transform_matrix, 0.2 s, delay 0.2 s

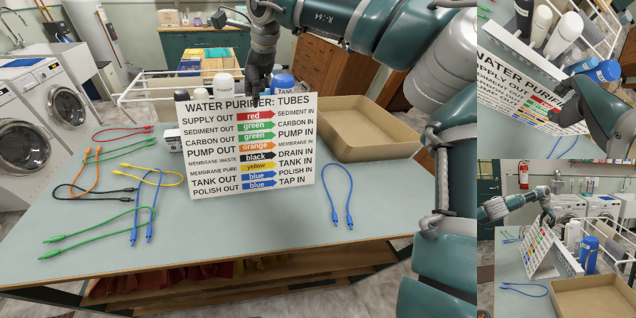R 605 -99 1115, -39 -1 -92, 92 3 -39, 29, tips 15 25 123, 23 70 125, 6 70 124, -10 40 66, -21 39 59. Base. Head -6 44. Camera 136 -11 1351, 71 -7 -70, -10 -100 0
matrix: -0.036 0.919 -0.392 0.605 0.999 0.034 -0.012 -0.099 0.002 -0.393 -0.920 1.115; gripper: 0.029; thumb: 0.015 0.025 0.123; index: 0.023 0.070 0.125; middle: 0.006 0.070 0.124; ring: -0.010 0.040 0.066; little: -0.021 0.039 0.059
base: 0.000 0.000 0.000
head: -0.096 0.771

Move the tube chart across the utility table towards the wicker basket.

matrix: -0.034 0.919 -0.392 0.600 0.999 0.033 -0.010 -0.100 0.004 -0.392 -0.920 1.107; gripper: 0.027; thumb: 0.015 0.025 0.125; index: 0.024 0.070 0.126; middle: 0.006 0.069 0.126; little: -0.021 0.039 0.060
